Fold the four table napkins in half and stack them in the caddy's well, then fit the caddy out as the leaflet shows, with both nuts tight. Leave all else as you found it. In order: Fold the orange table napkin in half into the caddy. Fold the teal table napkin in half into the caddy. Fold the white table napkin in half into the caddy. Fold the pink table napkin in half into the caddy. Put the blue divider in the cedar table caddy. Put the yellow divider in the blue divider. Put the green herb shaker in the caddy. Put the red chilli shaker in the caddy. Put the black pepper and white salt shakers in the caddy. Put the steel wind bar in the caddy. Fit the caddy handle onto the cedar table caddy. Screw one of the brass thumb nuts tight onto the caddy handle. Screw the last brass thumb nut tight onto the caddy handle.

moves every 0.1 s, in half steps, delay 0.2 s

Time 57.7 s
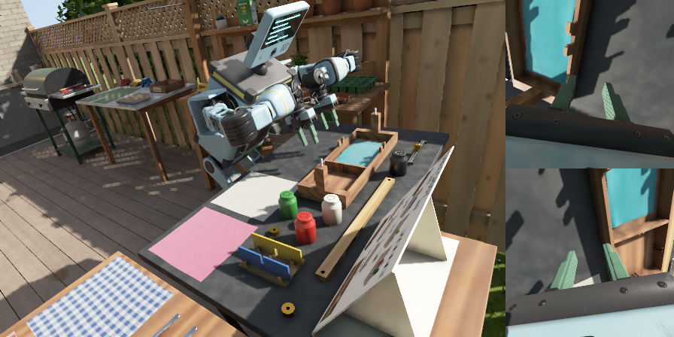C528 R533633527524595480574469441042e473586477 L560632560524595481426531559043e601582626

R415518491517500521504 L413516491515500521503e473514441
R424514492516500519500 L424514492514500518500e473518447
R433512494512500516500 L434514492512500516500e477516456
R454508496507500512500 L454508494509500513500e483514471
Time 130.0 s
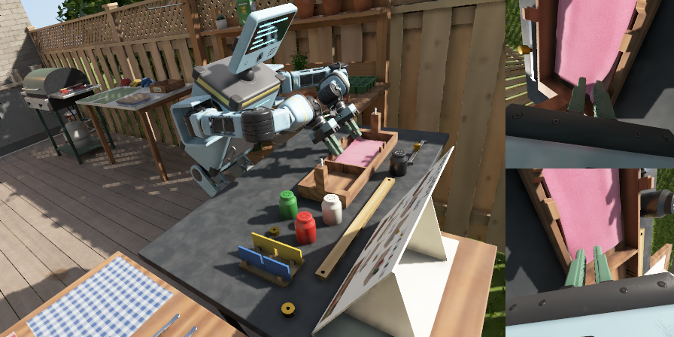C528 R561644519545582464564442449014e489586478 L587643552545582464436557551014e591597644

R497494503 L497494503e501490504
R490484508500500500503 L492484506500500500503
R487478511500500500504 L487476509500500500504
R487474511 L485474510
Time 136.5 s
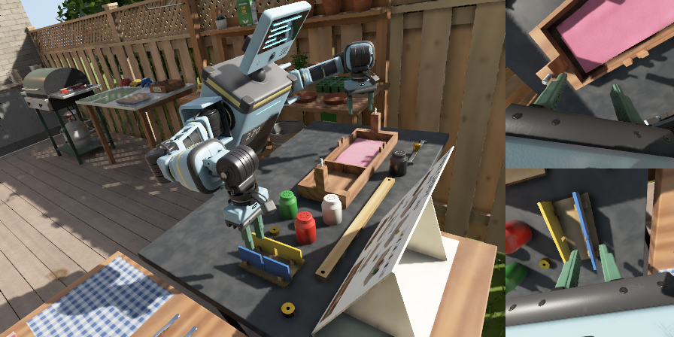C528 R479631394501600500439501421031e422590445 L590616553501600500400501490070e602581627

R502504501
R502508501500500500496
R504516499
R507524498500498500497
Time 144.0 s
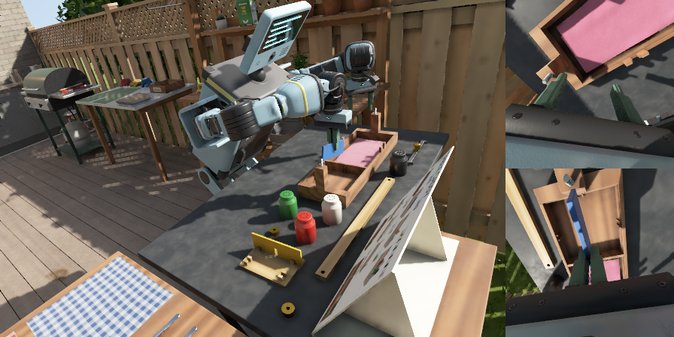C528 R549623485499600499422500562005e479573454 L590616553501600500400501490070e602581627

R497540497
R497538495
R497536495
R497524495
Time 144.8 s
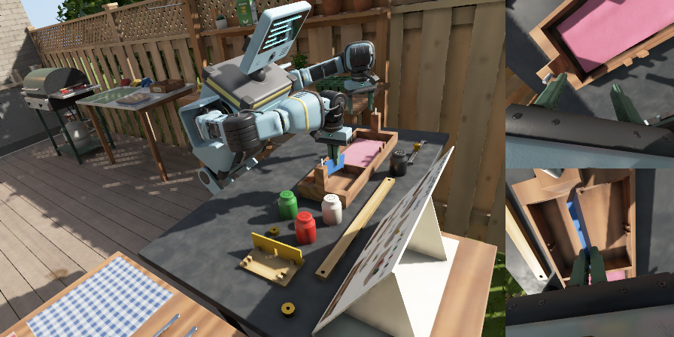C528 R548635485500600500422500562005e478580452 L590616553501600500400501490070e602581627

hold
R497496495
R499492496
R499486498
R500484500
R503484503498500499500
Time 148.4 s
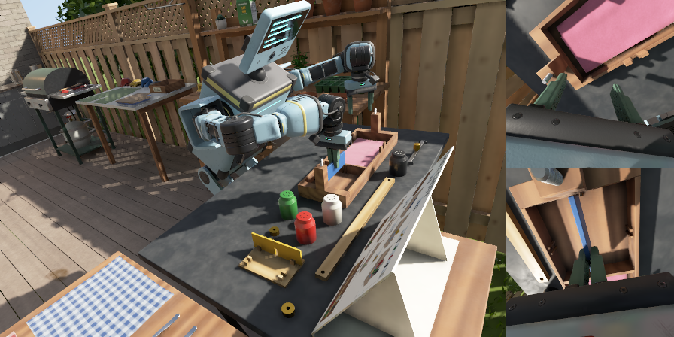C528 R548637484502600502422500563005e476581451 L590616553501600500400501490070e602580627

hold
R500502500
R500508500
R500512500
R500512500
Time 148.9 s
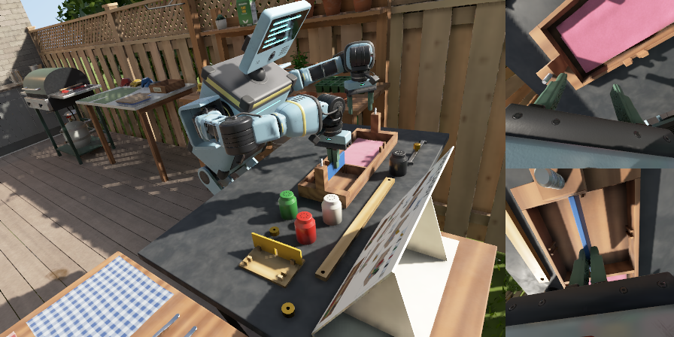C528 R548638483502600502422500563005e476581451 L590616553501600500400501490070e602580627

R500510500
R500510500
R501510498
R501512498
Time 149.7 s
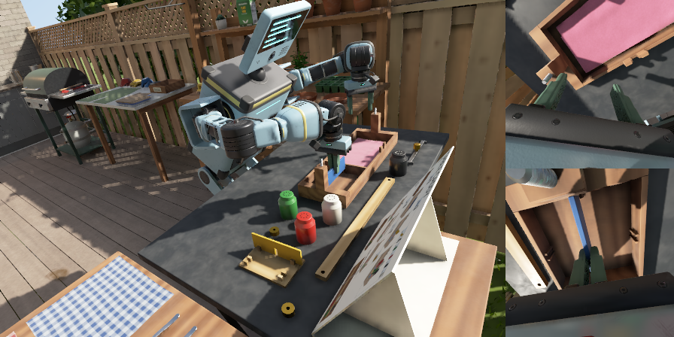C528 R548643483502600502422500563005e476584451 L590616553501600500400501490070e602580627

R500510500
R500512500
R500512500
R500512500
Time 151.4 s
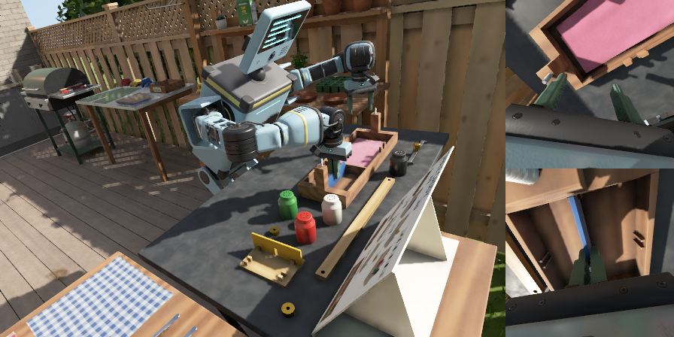C528 R548647483502600502422500562011e476587451 L590616553501600500400501490070e602581627

hold
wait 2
R500496500
R500490500
R498480499499500502500
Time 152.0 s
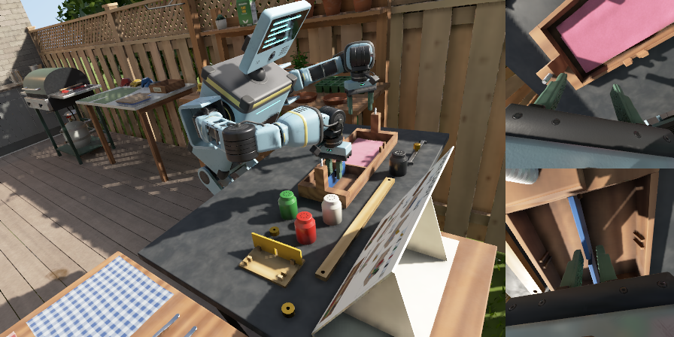C528 R548647483502600502422500562022e476587451 L590616553501600500400501490070e602581627

R498474499498500501500
R500464500498498501500
R500456500498496501500
R500448500499492502500
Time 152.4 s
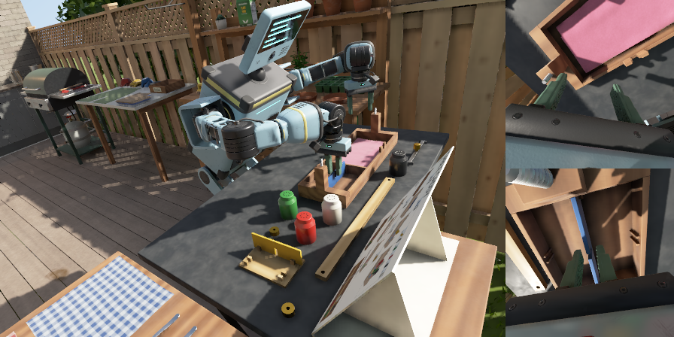C528 R547641483501600501422500562022e476584451 L590616553501600500400501490070e602581627

R499444502499490502500
R500438500499486502500e498468506
R498436499500484500500e500462508
R495440496500484500500e496470505
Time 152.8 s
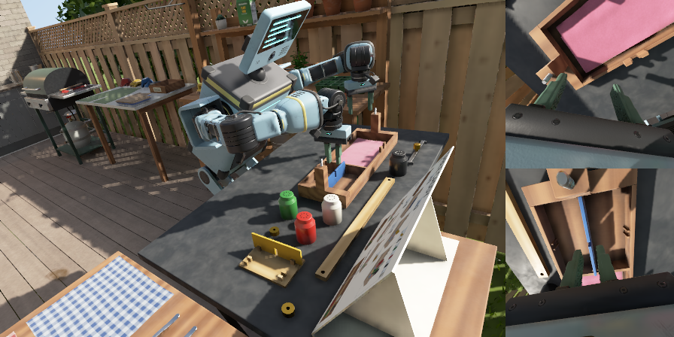C528 R548629483500600500417500556022e477578452 L590616553501600500400501490070e602581627

R492446492500484500500e493478502
R486458484500482500500
R478468475500480500500
R473478470500478500500
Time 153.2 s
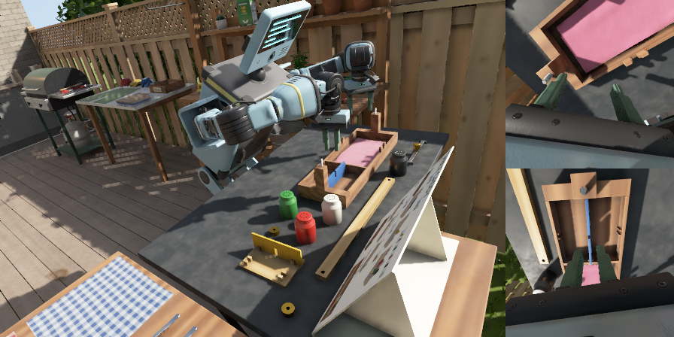C528 R546618481500600500411500545022e474573452 L590616553501600500400501490070e602581627

R470482465500476500500
R467486462499476502500
R465490460499474502500
R463494459500474500500
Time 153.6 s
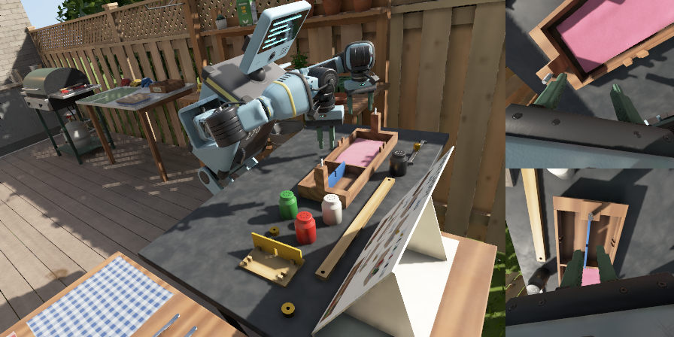C528 R539614474500600500404500529022e467573449 L590616553501600500400501490070e602581627

R463496455500472500500
R459498452500470500500e452504487
R457502451500470500500
R457502451500470500500
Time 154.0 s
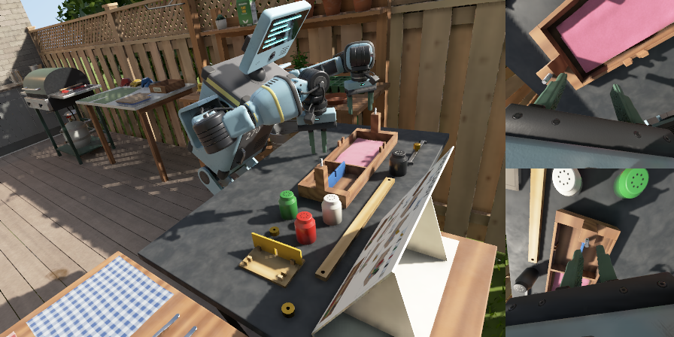C528 R531613464500600500400500508022e458575446 L590616553501600500400501490070e602581627

R458502449499470502500
R460502450499470502500
R458504449500468500500
R458502449500468500500
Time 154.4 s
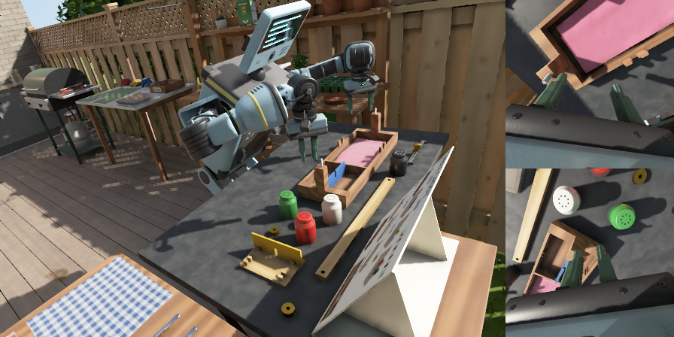C528 R522613454500600500401500486022e448577444 L590616553501600500400501490070e602581627

R458502449500470500500
R458506449498470499500e457508499
R458510447498470499500e454508500
R456516447500472500500e463510500
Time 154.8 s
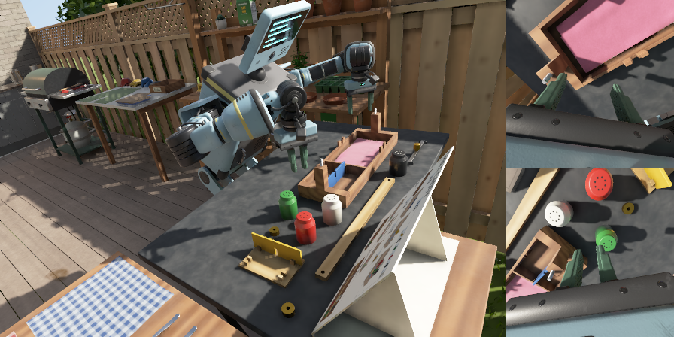C528 R514613444500600501406500466022e441580444 L590616553501600500400501490070e602581627

R456524447499474502500e460512502
R456530447499474502500
R456532447500474500500
R455534444500476500500
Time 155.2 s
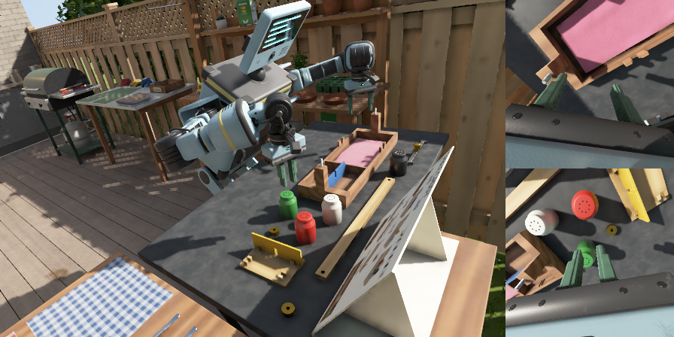C528 R505618433500600500415500447022e432582444 L590616553501600500400501490070e602581627

R455536444500476500500
R455536444500476500500
R457534445498476499500
R462530450498478499500
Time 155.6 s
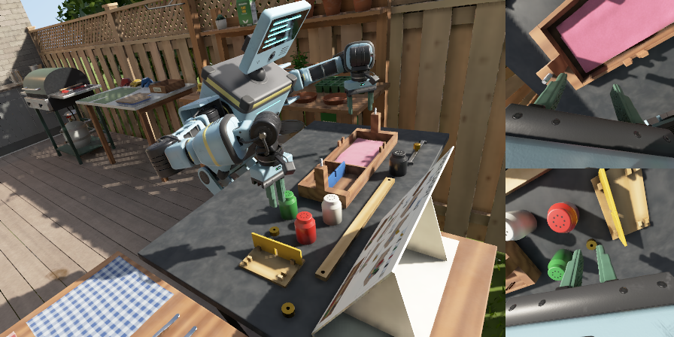C528 R494626419500600501428501431022e422587445 L590616553501600500400501490070e602581627

R466526458500480500500
R475520470500486500500
R484512481500492500500
R494504492
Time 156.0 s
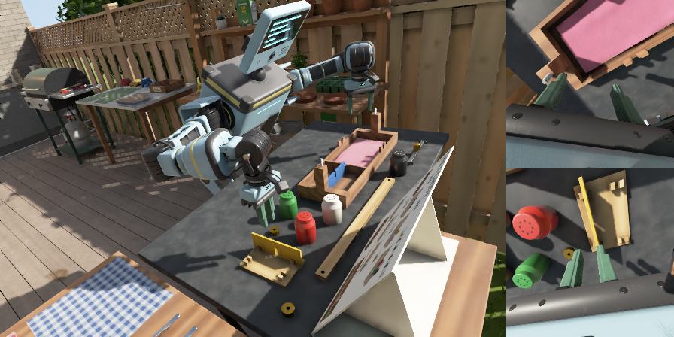C528 R486632410500600501439501421022e418589446 L590616553501600500400501490070e602581627

hold
hold
R502508501
R502516501498500501500
R502530499
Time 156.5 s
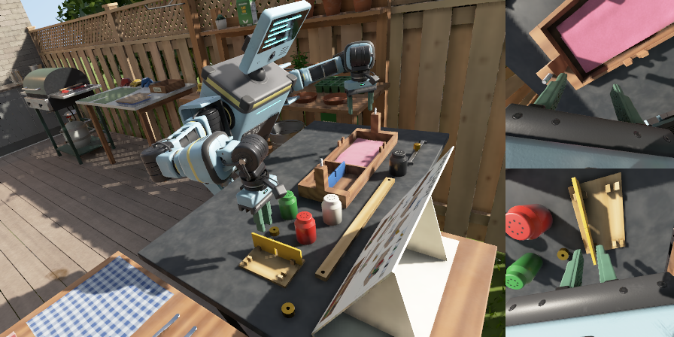C528 R486632409500600501440501420022e418590446 L590616553501600500400501490070e602581627

R502538499
R501544498e498504499
R500546500
R502538501
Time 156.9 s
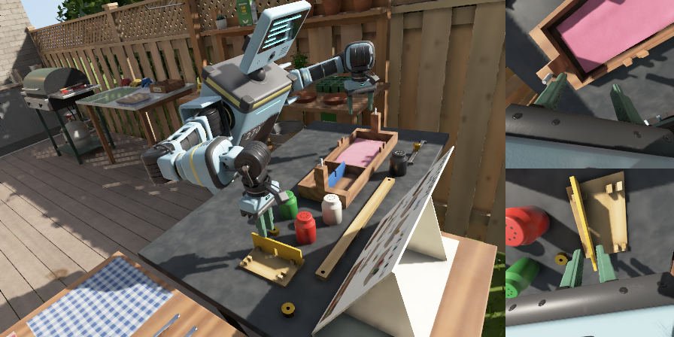C528 R486638409500600500440499420022e418591446 L590616553501600500400501490070e602581627

R500532500
R500522500
R500514500
hold
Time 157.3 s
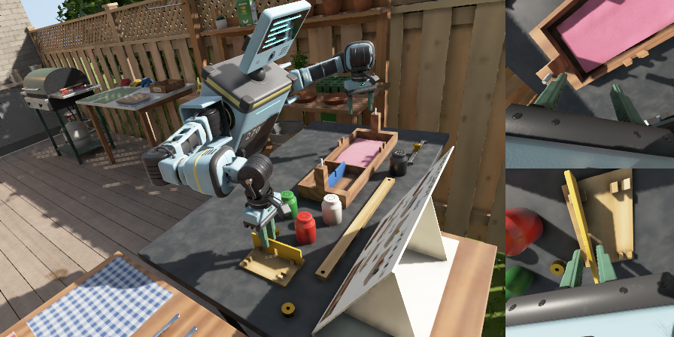C528 R486647409500600500440499420022e418593446 L590616553501600500400501490070e602580627

hold
R500500500
hold
R500500500500500500478
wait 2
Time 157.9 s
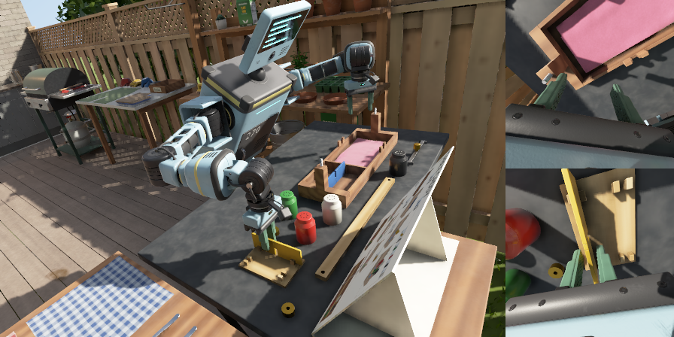C528 R486648409500600499440499420022e418593446 L590616553501600500400501490070e602580627

hold
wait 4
R500498500
R500494500
R500486500
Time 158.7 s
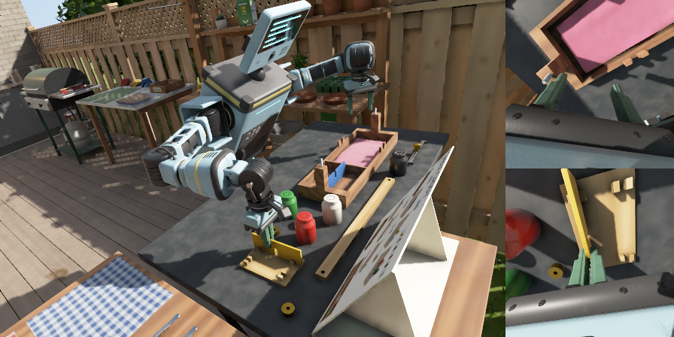C528 R486648409500600499440499420005e418593446 L590616553501600500400501490070e602580627

R500480500
R499470502
R499458502
R499442504
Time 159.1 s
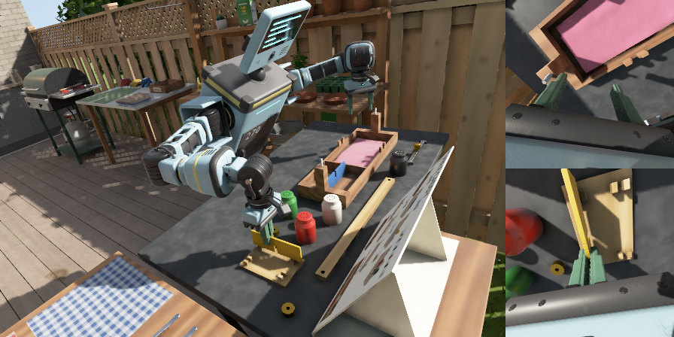C528 R486644409500600499440499420005e418592446 L590616553501600500400501490070e602580627

R502430507501502498500
R507422514
R511424522e513474499
R520434534
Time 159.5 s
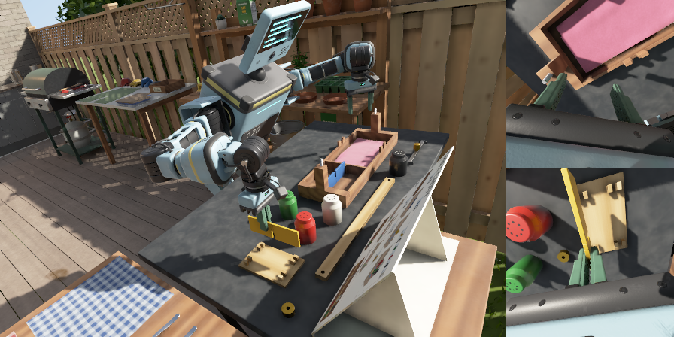C528 R486632410501600500439500421005e418590446 L590616553501600500400501490070e602580627

R528446543
R536458551501502502500
R541462557
R542464559
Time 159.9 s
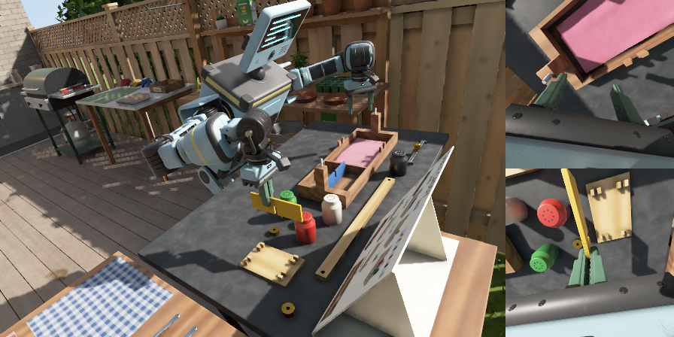C528 R492618420500600500439500421005e422585445 L590616553501600500400501490070e602580627

R542468559e530482498
R543470562e534478499
R545472562e535478499
R547480565
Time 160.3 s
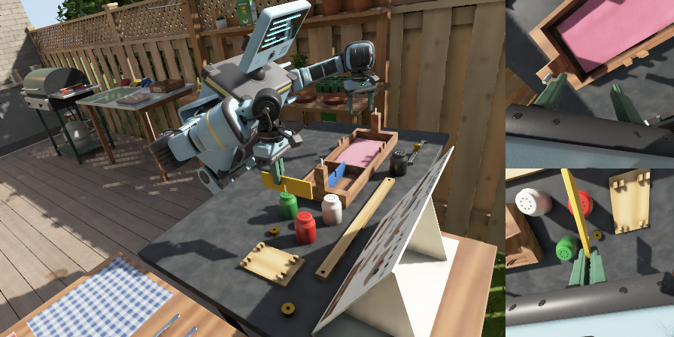C528 R500611431500600500438500421005e428582444 L590616553501600500400501490070e602580627

R549488565
R550496567
R552498568
R554500569
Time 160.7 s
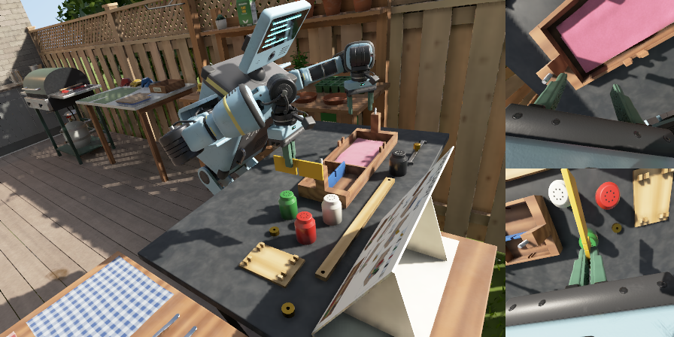C528 R511607445500600500438500421005e436578444 L590616553501600500400501490070e602580627

R554500569e554486506
R553500570e553480510
R552500568
R554500569
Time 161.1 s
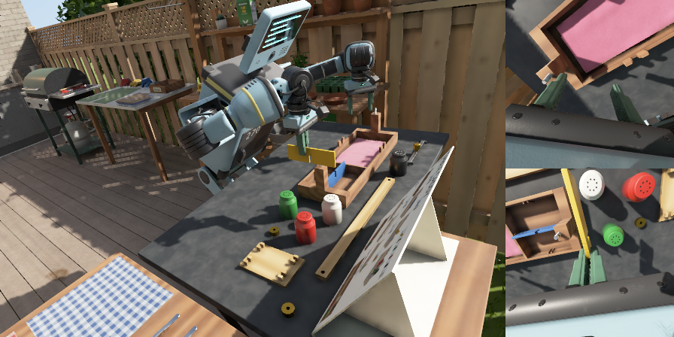C528 R524607461500600500438500421005e451575445 L590616553501600500400501490070e602581627

R552500568
R549504563
R546506558
R539512548
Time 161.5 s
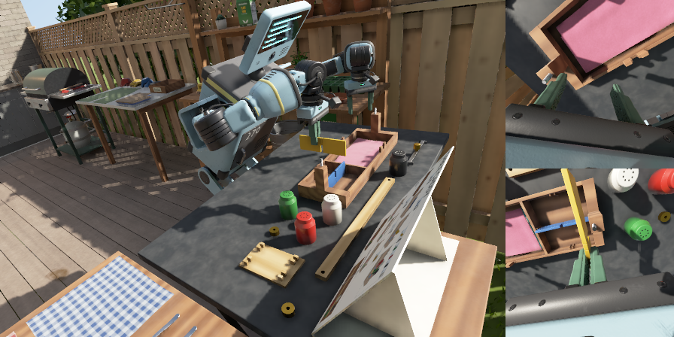C528 R533607474500600500438500421005e462573448 L590616553501600500400501490070e602581627

R531520539e534500513
R521528529e523504508
R517532521e517510505
R511536513e510514501
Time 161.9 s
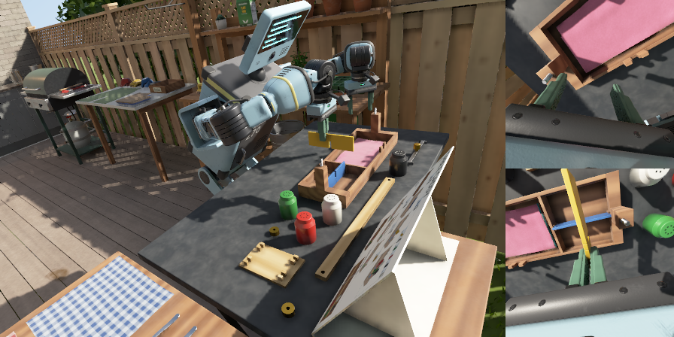C528 R542612485500600500438500421005e473573452 L590616553501600500400501490070e602580627

R506540508
R503542505
R502544501
R501544498
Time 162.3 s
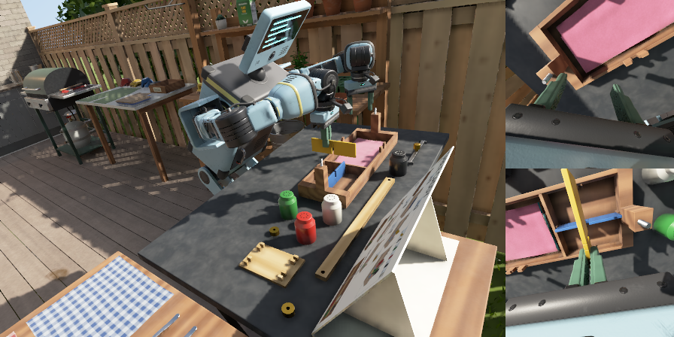C528 R543619487500600500438500421005e475575452 L590616553501600500400501490070e602580627

R500544500
R500540500
R500534500
R498524499
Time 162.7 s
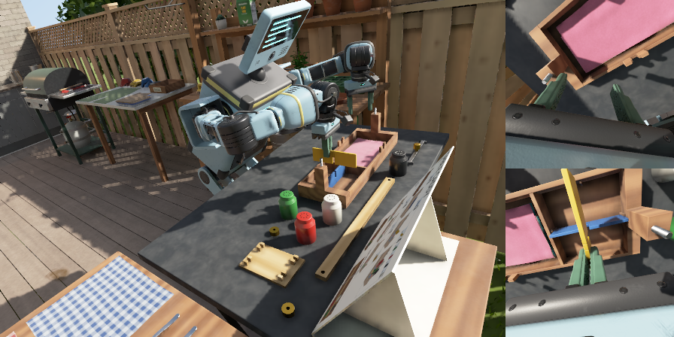C528 R543628487500600500438500421005e475580451 L590616553501600500400501490070e602580627

R498516499
hold
hold
hold
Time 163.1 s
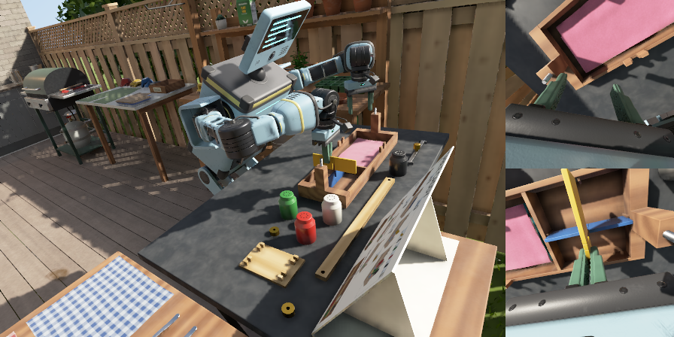C528 R543633487500600500438500421005e475583450 L590616553501600500400501490070e602580627

R502500501498502499500
R502502499
R502502499
R502502499
R502504501
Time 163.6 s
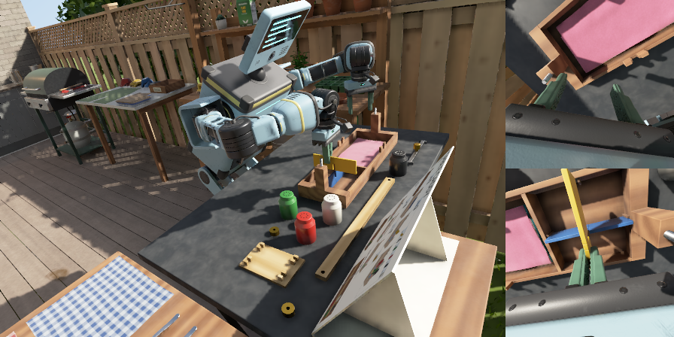C528 R544633487500600499438500422005e475583451 L590616553501600500400501490070e602580627

R502508501
R500510500
R500510500
R500514500
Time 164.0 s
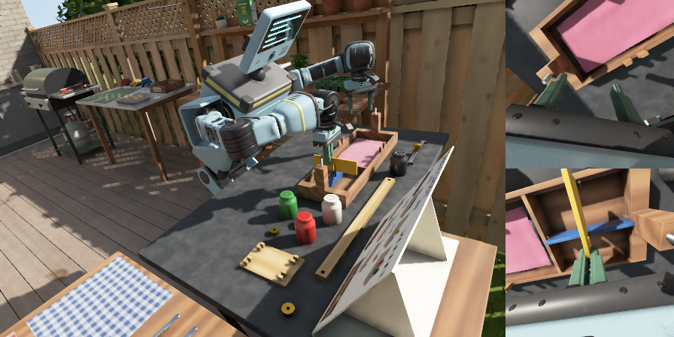C528 R544634487500600500438500422005e476584451 L590616553501600500400501490070e602580627

R500500500
hold
hold
hold
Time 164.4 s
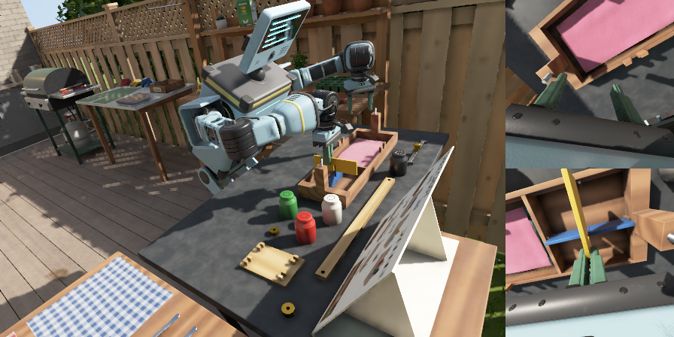C528 R544634487500600499438500422005e476584451 L590616553501600500400501490070e602580627

hold
hold
hold
R498498499
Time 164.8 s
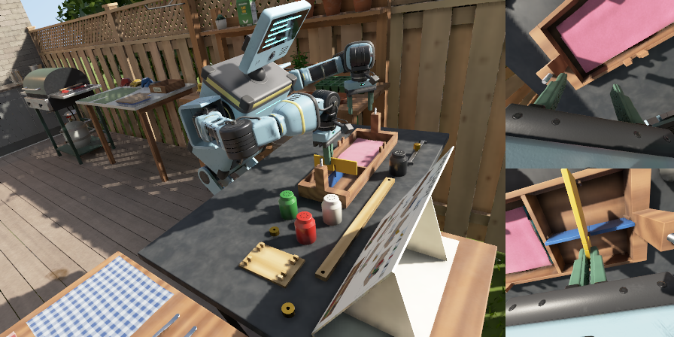C528 R544634487500600499438500422005e476584451 L590616553501600500400501490070e602580627

hold
R498498499
R498502501
R498506499
R500510500
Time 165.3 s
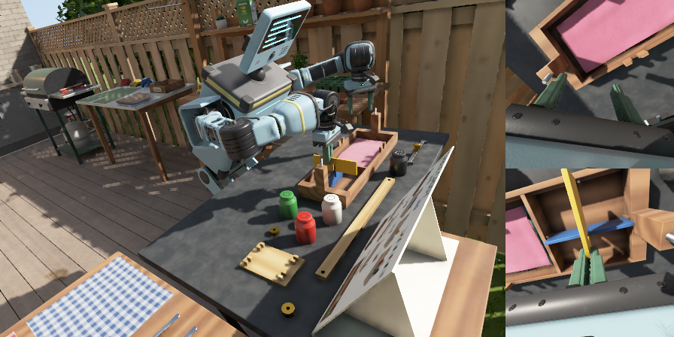C528 R544634487500600500438500422005e475584451 L590616553501600500400501490070e602580627

R500510500
R500510500
R500510500
R500510500
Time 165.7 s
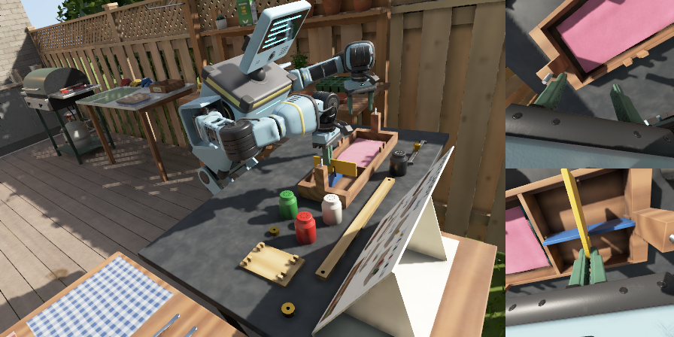C528 R543636487500600500438500422005e475585450 L590616553501600500400501490070e602580627

R500510500
R500510500
R500510500
R500510500
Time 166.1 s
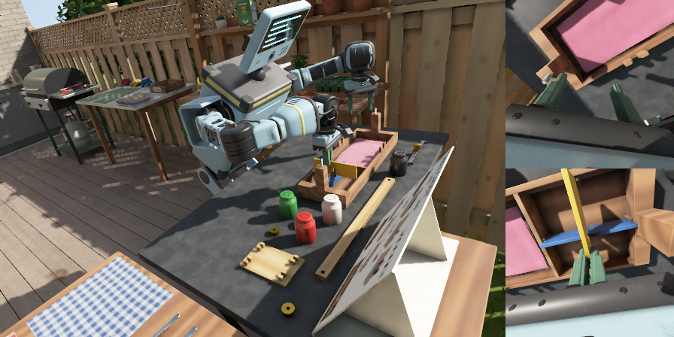C528 R543638487500600499438500422005e475586450 L590616553501600500400501490070e602580627

R500510500
R500510500
R500512500
R500512500
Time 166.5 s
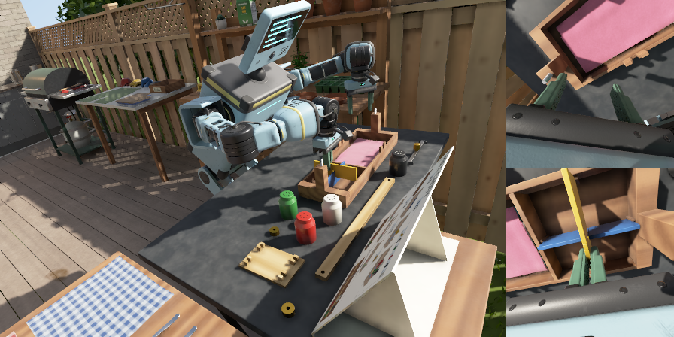C528 R543640487500600500438500422005e475588450 L590616553501600500400501490070e602580627

R500510500
R500510500
R500510500
R500510500
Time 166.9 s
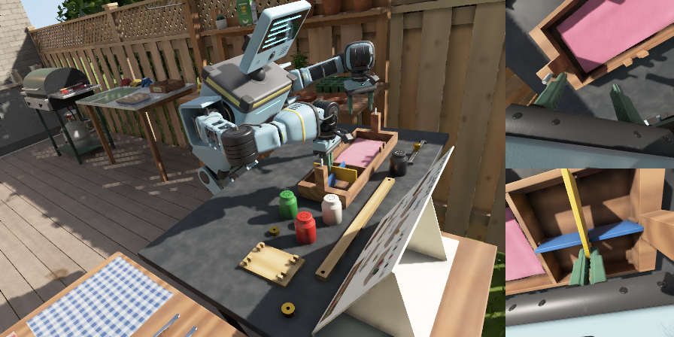C528 R543643487500600500438500422005e475589450 L590616553501600500400501490070e602580627

R500510500
R500510500
R500510500
R500510500
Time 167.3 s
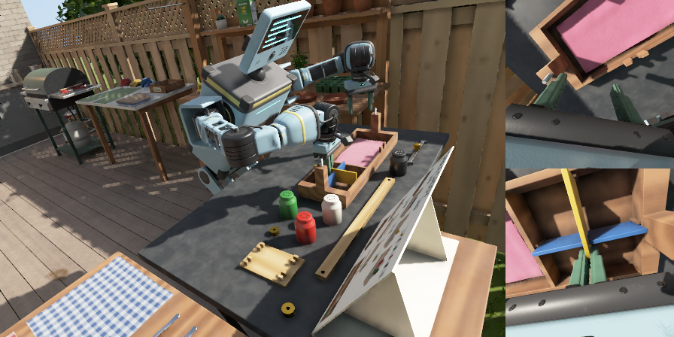C528 R543645487500600499438500422005e475590450 L590616553501600500400501490070e602580627

R500510500
R500510500
R500512500
R500500500
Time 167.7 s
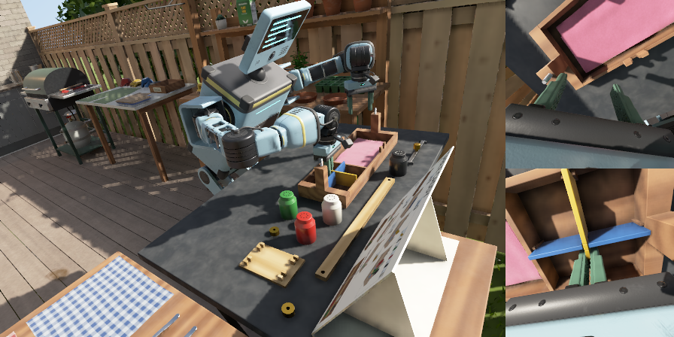C528 R543647487500600500438500422005e475591450 L590616553501600500400501490070e602580627

hold
hold
hold
hold
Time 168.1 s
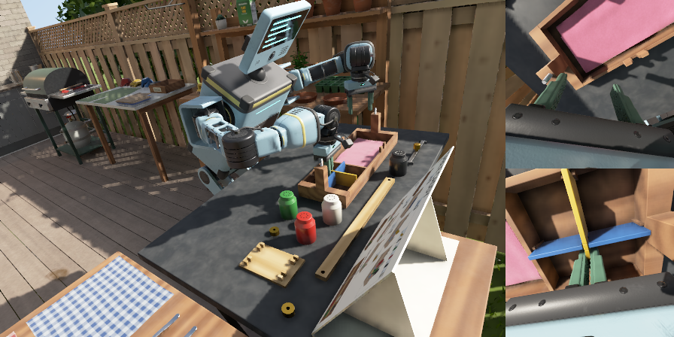C528 R543647487500600500438500422005e475591450 L590616553501600500400501490070e602580627

hold
R500500500500500500515
hold
hold
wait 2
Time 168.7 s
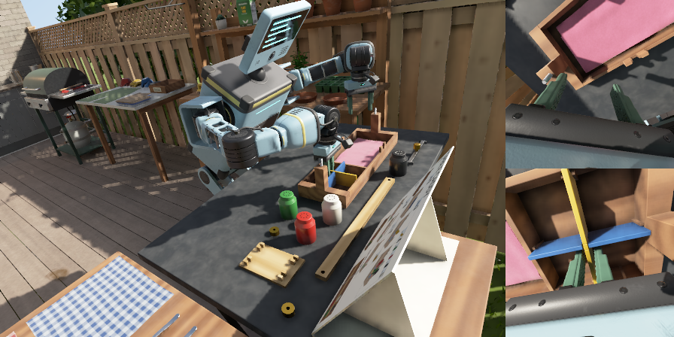C528 R543647487500600500438500422020e475591450 L590616553501600500400501490070e602580627

hold
R500496500
R500490500
R500480500
R500470500
R498460501
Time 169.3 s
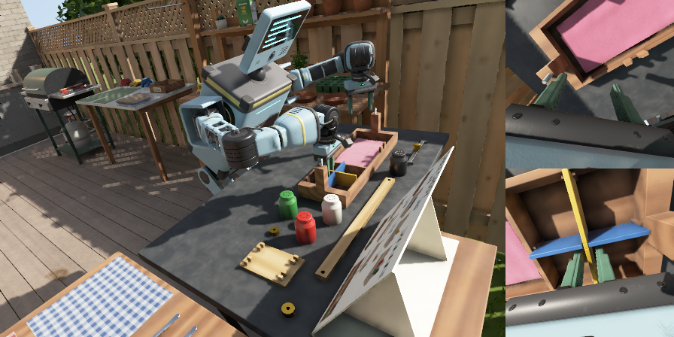C528 R543645487500600500438500422020e475590450 L590616553501600500400501490070e602580627

R495456503502500501508
R491450504
R485448502500500500515
R480450499
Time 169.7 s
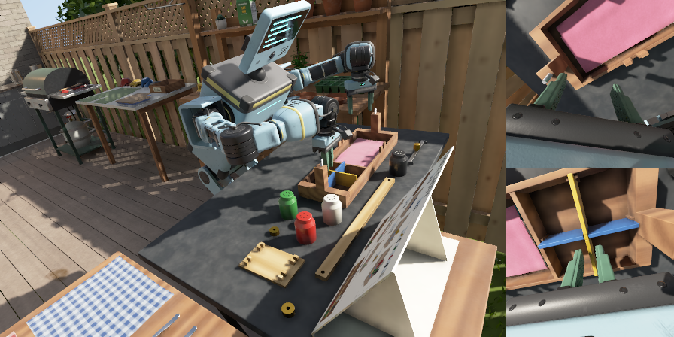C528 R543637487500600500438500422027e474586450 L590616553501600500400501490070e602580627

R472456495500502500507e475474493 Le500500500
R463464484
R455476473500500500507
R449486465
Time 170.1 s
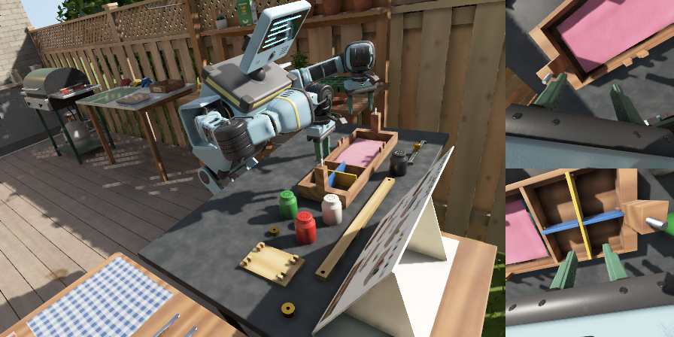C528 R538626486501600500437501422042e469581448 L590616553501600500400501490070e602580627

R446490461500500500506
R446494456
R447498452499500502503
R444506445e428508489
